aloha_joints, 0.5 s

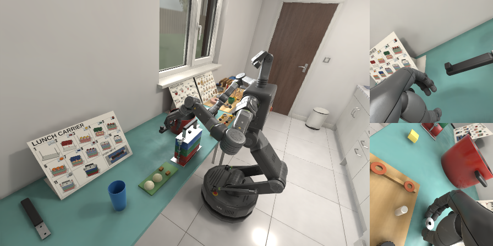R joints 92 49 -120 127 -136 31 -159, 352 -91 17, 17 -3 -99, 25 97 1, 21, tips 15 28 124, 24 63 126, 6 65 125, -10 40 66, -21 39 60. L joints -42 77 59 122 64 -77 41, 379 480 193, 0 1 -100, -94 -34 0, 32, tips 14 -23 124, 24 -70 125, 6 -70 125, -10 -41 66, -22 -39 59. Torso joints 259. Base. Camera -123 1211 764, 43 -74 -51, -84 -54 9
[-0.729, 1.346, 1.023, 2.135, 1.119, -1.344, 0.721, 0.34, 0.014, -0.023, 0.124, 0.024, -0.070, 0.125, 0.006, -0.070, 0.125, -0.010, -0.041, 0.066, -0.022, -0.039, 0.059, 1.603, 0.864, -2.098, 2.223, -2.374, 0.547, -2.774, 0.22, 0.015, 0.028, 0.124, 0.024, 0.063, 0.126, 0.006, 0.065, 0.125, -0.010, 0.040, 0.066, -0.021, 0.039, 0.060, 0.259, 0.000, 0.000, 0.000]

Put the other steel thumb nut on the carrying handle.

[-0.728, 1.347, 1.024, 2.135, 1.119, -1.344, 0.722, 0.34, 0.015, -0.022, 0.124, 0.024, -0.070, 0.125, 0.006, -0.070, 0.125, -0.010, -0.041, 0.066, -0.021, -0.039, 0.058, 1.599, 0.860, -2.103, 2.219, -2.377, 0.555, -2.775, 0.03, 0.017, 0.046, 0.119, 0.023, 0.053, 0.123, 0.006, 0.057, 0.122, -0.010, 0.040, 0.063, -0.020, 0.039, 0.057, 0.259, 0.000, 0.000, 0.000]
